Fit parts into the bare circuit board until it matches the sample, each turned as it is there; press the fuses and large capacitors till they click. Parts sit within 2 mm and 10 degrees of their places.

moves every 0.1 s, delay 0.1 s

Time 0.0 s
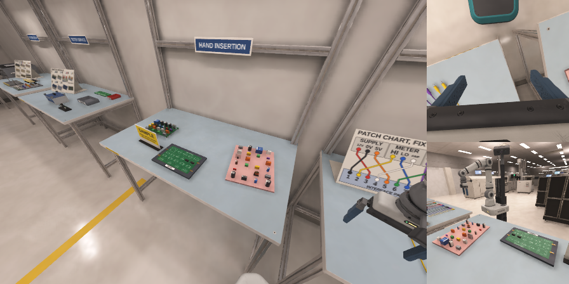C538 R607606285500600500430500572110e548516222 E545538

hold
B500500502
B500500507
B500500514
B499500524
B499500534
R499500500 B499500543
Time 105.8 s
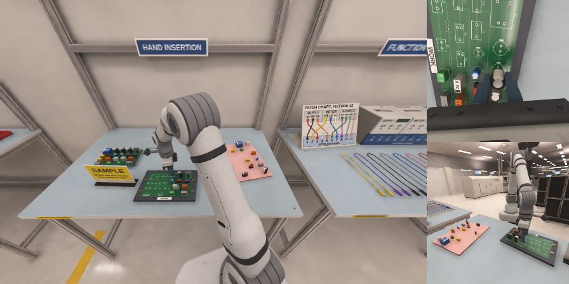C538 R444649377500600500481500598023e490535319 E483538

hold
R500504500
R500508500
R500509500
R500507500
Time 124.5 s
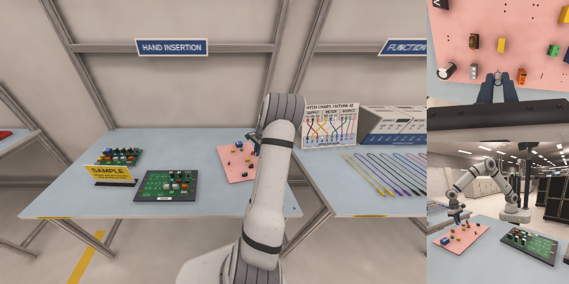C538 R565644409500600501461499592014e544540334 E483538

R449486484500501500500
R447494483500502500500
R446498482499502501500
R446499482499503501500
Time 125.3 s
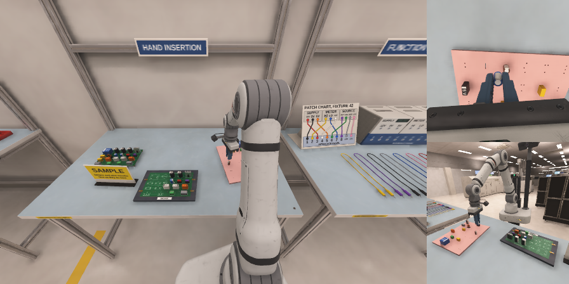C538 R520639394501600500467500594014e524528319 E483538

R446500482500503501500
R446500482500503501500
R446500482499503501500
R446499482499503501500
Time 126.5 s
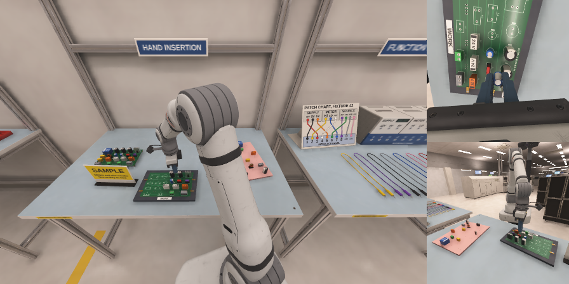C538 R449639371500600501478500598014e497528311 E483538

R467519489
R481523494
R492520498
R498514500
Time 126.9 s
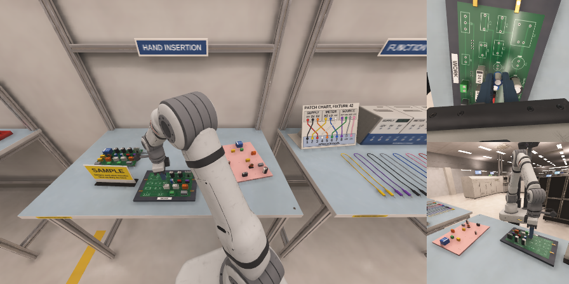C538 R437648367500600500479500598014e488533313 E483538

R501506500
hold
R500500500
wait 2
R500503500
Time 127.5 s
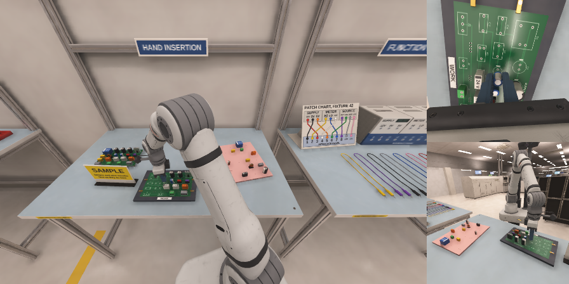C538 R437650367500600500479500598014e486535314 E483538

R500507500
R500509500
R500508499
R500507499
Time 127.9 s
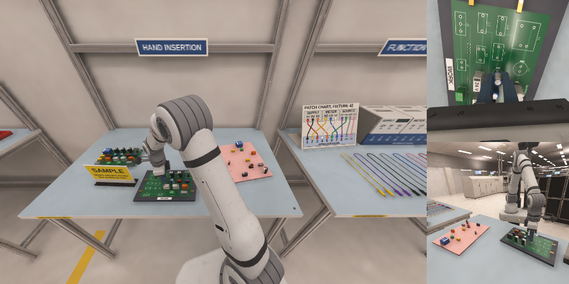C538 R437653367500600500479500598014e485536316 E483538

R500507500
hold
hold
R500501500500500500510
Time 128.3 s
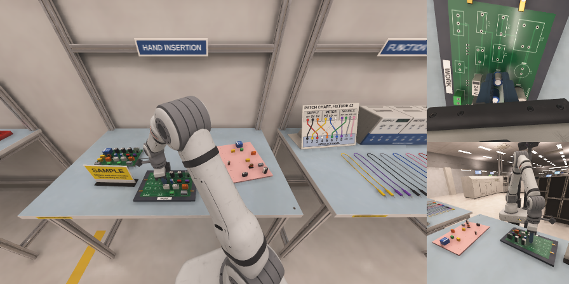C538 R437655367500600500479500598014e484536316 E483538

R500501500500500500509
hold
R500501500
hold
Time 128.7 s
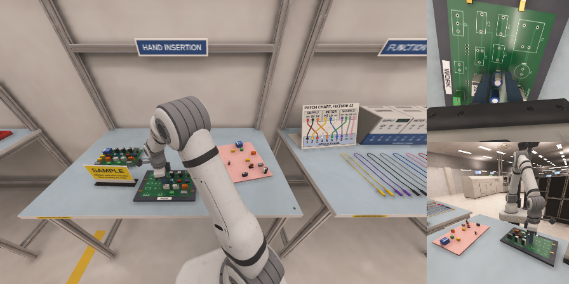C538 R437656367500600500479500598023e484537316 E483538

hold
R500488500
R503477501
R516472509
R530474518500501500505
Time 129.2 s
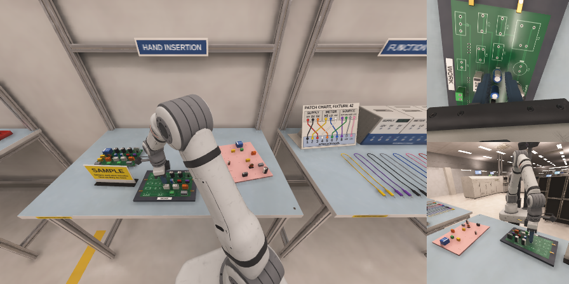C538 R437651367500600500479500598023e486535315 E483538

R540482524
R544491526
R546497527
R547499528
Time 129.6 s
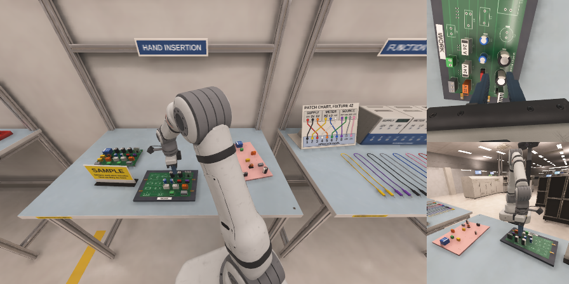C538 R453643377499600500480500598028e496531315 E483538

R547500528
R547500528
R547500528
R547500527
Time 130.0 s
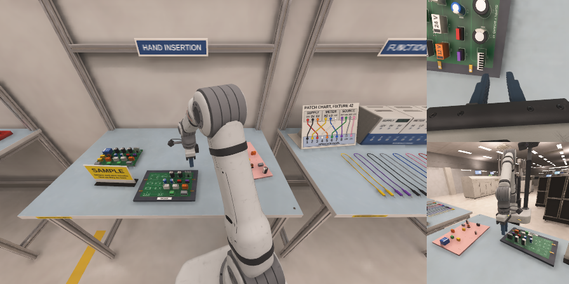C538 R473643388499600500480500598028e504531320 E483538

R547500527
R547500528
R547500528
R546500527
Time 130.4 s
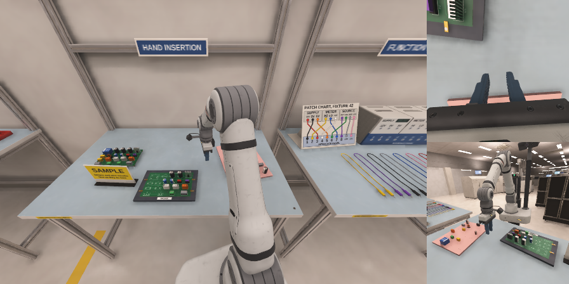C538 R493643400499600500480500598028e512533326 E483538

R546500527
R547500528
R547500528
R546500527
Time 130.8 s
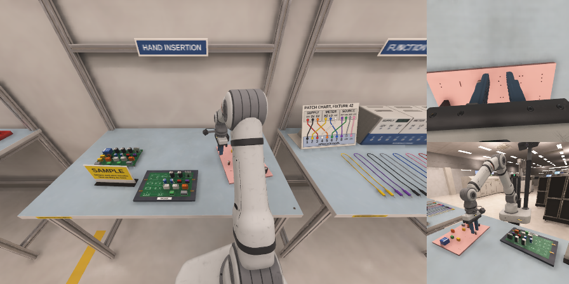C538 R516643414499600500480500598028e523539336 E483538

R546500527
R546501527
R544503526
R541505524
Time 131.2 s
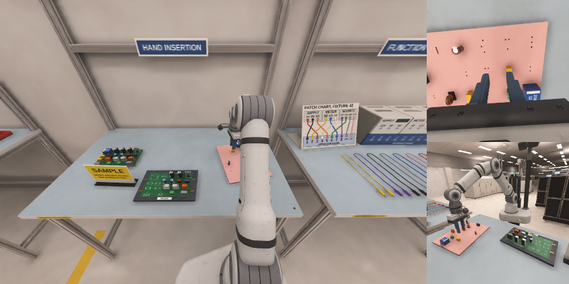C538 R536643426499600499480500598028e532547344 E483538

R533508519
R524511513501501499500
R512512507
R503510502
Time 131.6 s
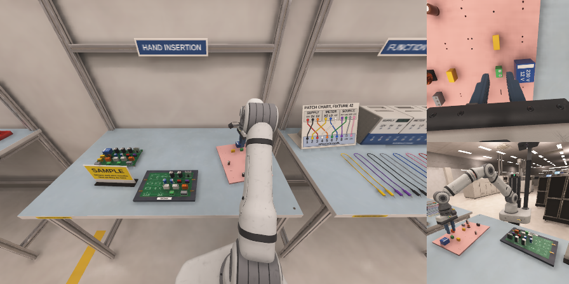C538 R548646433500600500480500598028e537552348 E483538

R500506500
hold
hold
hold
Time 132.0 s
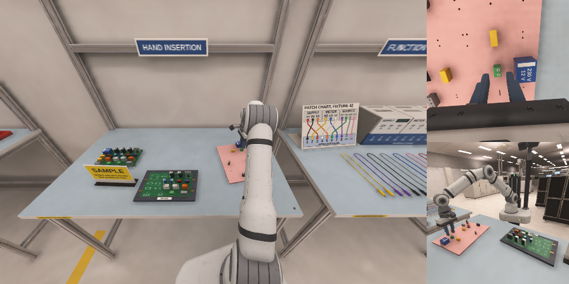C538 R549649433500600500481500598028e537554349 E483538

R499506500
R499513499
R500516499
R500514499
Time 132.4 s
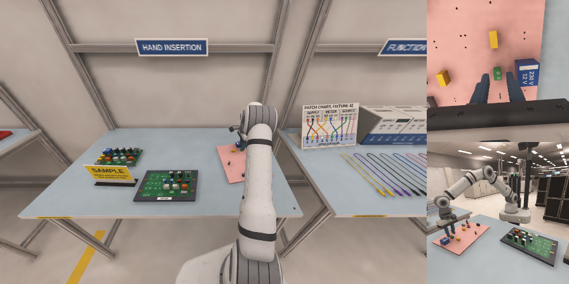C538 R549654433500600500481500598028e537555351 E483538

R500510500
R500507500
R500504500
hold
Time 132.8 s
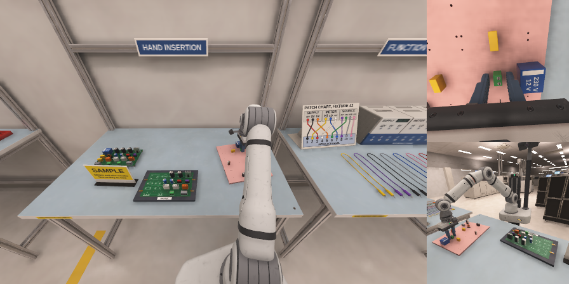C538 R549657433500600500481500598028e537557352 E483538

hold
R500499500500500500472
hold
hold
hold
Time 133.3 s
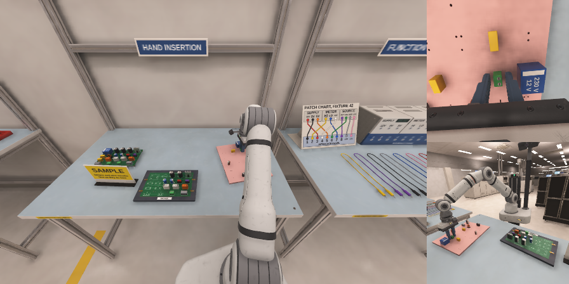C538 R549657433500600500481500598016e537557352 E483538

hold
hold
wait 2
R500495500
R499488499
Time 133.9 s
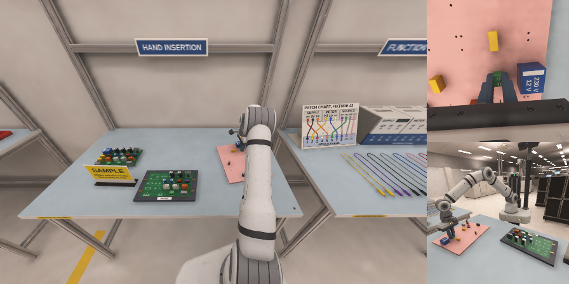C538 R549657433500600500481500598012e537556351 E483538

R496475497
R491465493
R479465485
R467473476
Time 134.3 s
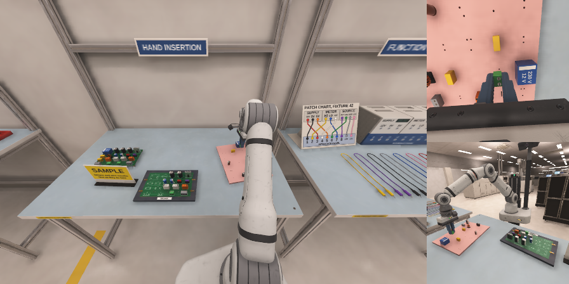C538 R546645431500600501481499598012e536552348 E483538

R460483471
R458492468499501500500
R457497468499502501500
R456499469500503501500
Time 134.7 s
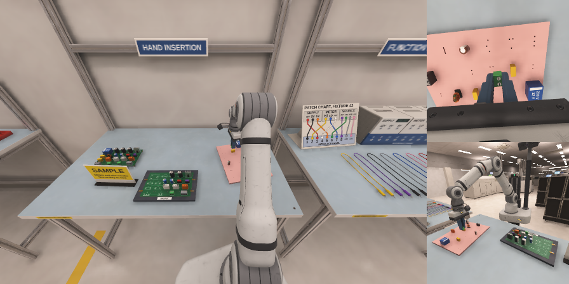C538 R529640418501600500481500598012e528540337 E483538

R456499469500503500500
R456499468500503500500
R456500468499503501500
R457500468499503501500
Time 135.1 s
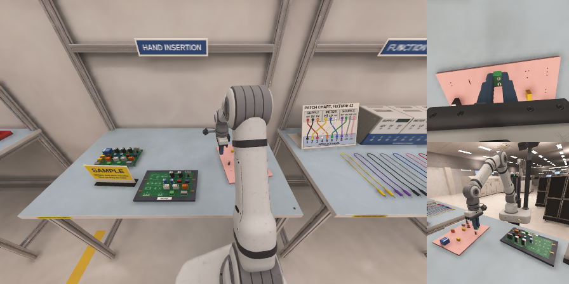C538 R510639405501600501486499599012e520533328 E483538

R457500469500503500500
R456499468500503500500
R456499468500503501500
R457500469500503501500
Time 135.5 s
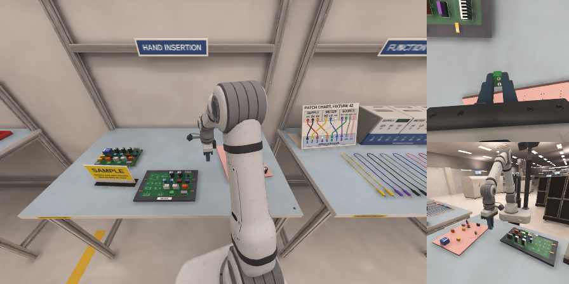C538 R491639391501600501491500600012e513529319 E483538

R457500468499503501500
R456500468499503500500
R456499468500503500500
R456499469500503501500
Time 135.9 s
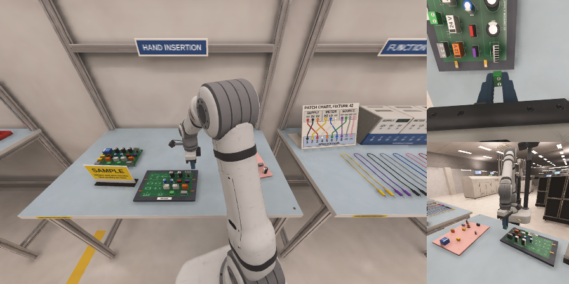C538 R472640377501600500495500600012e506526312 E483538

R457500468499503501500
R457500468499503501500
R456501468
R457503469500501500500
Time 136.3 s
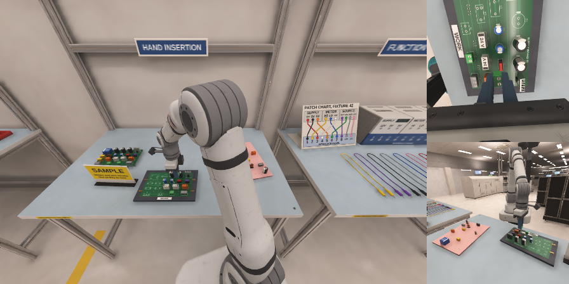C538 R451640362500600500500500600012e498526305 E483538

R460507471500501500500
R464513474
R476519482
R487522491
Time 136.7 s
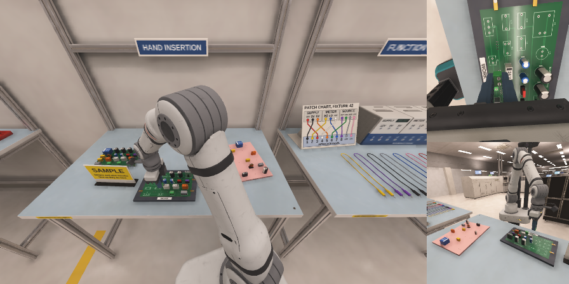C538 R437644352501600501501499600012e491527303 E483538

R495518497
R499513499
hold
R500502500
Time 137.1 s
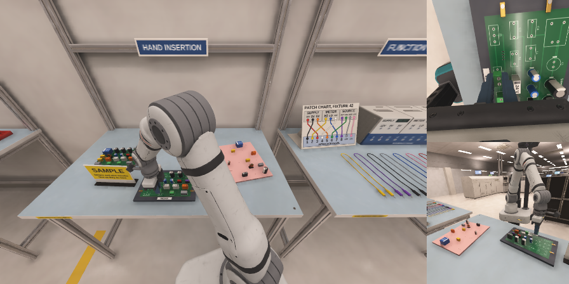C538 R435651350500600500501500600012e486530306 E483538

R500500500
hold
hold
R501504500
R501508500
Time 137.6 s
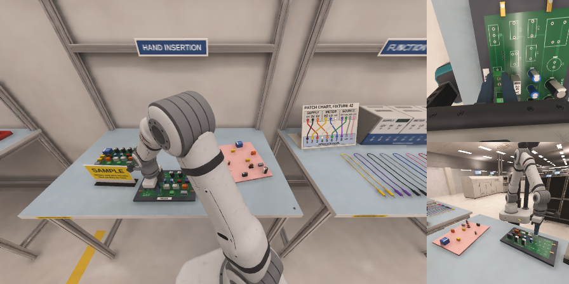C538 R434651350500600500501500600012e486530306 E483538

R501509500
R500507500
R500507500
R500507500
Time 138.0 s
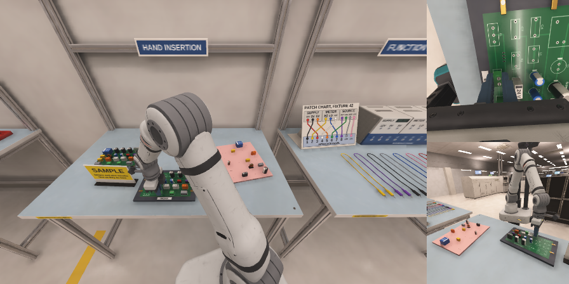C538 R435655350500600500501500600012e485532307 E483538

hold
R500501500
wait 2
R500501500500500500510
R500501500500500500508
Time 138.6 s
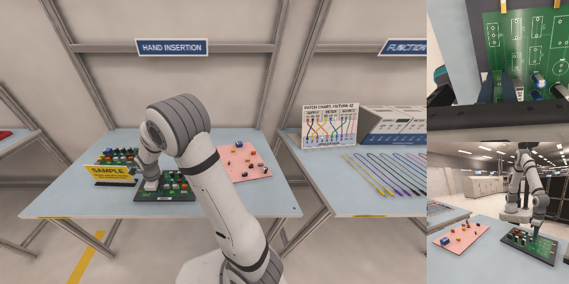C538 R435656350500600500501500600012e484532308 E483538

hold
hold
hold
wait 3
R501488500
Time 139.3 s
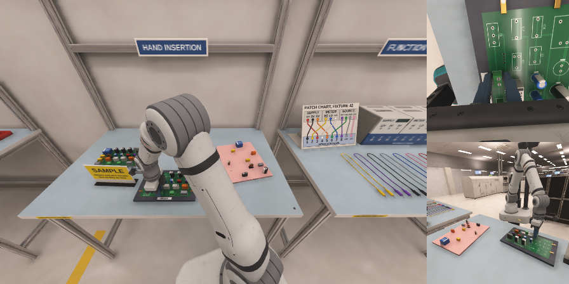C538 R435656350500600500501500600020e484532308 E483538

R503476501
R516469504
R531470508500500500518
R544478511500499500500
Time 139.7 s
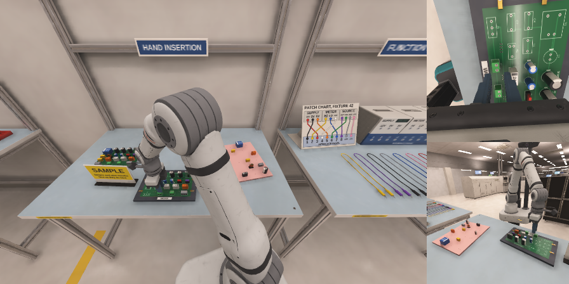C538 R440646351500600501500499600020e490529305 E483538

R550488512500498500500
R552495514500497500500
R554499514500496499500
R554500514500495499500
